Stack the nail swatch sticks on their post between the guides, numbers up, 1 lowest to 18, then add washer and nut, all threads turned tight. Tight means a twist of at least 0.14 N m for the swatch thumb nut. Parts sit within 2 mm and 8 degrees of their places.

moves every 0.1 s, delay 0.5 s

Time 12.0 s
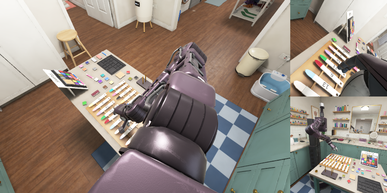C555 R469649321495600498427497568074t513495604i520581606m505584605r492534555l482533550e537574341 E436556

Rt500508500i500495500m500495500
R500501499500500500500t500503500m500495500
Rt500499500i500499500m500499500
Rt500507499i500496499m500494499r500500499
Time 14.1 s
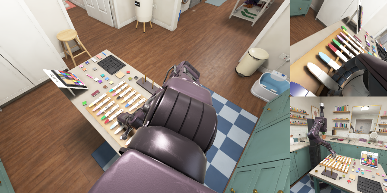C555 R469670321495600498427497568015t513525605i520553606m505553606r492534556l482533550e535588335 E436556

R506477512500508500500t501511497i499494498r500500498l500500498e503476512
R510478522500514500500r500500498
R513480530500519500500r500500498l501500498
R514482532500520500500
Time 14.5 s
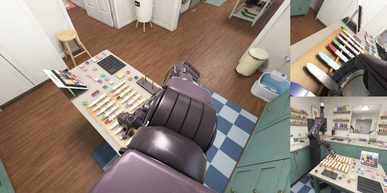C555 R469670321495600498427498568014t513526605i520553605m506552606r492534554l482533549e535588335 E436556

R514482532500520500500r500500498l500500498
R514482532500520500500
R514483532501520500500
R514485532501520500500i500495499m500494497r500501498l500501498
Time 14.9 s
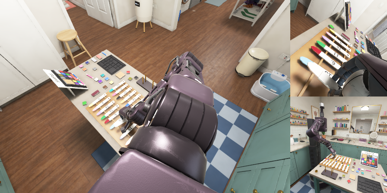C555 R472661327495600499437498578014t513526605i519552605m505552606r492534552l482533547e536581339 E436556

R514487532500520500500
R515489532500521500500
R514491531500520500500
R514493532501520499500t500511497r500501499l500501499
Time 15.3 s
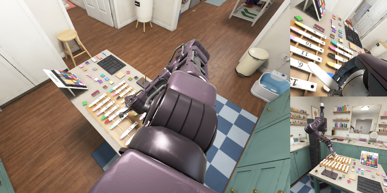C555 R478653341494600500462498593014t513526605i519552605m505552606r492533550l482533545e539571342 E436556

R514495532501520499500
R514497531500520500500
R514498532500520500500
R514499532500520500500
